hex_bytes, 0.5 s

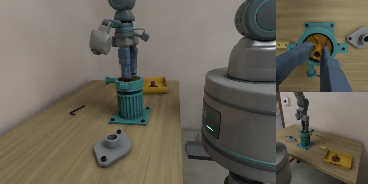R -47 150 649, 0 100 0, -48 0 -88, 23. Camera 1121, -2 32 95, 100 5 0

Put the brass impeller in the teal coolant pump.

8058018D8800800800FFF
